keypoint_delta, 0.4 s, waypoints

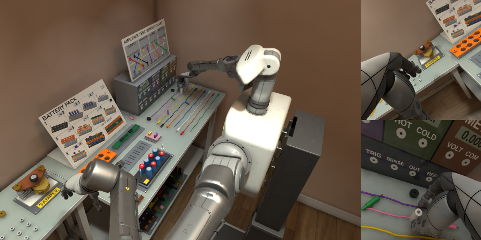R 63 977 1602, -11 98 -13, -74 0 67, 17, tips 15 27 134, 17 74 136, 7 47 80, -11 44 71. L -273 765 523, 0 100 0, 89 0 -46, 104, tips 9 10 133, 25 -112 135, 7 -113 135, -11 -113 131. Base. Camera 1013, 3 62 79, 100 -5 0

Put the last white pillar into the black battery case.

R500506499497499504504499498t500501500i499499500m500501499r500500500 L500500500500500500500500500 B500500500
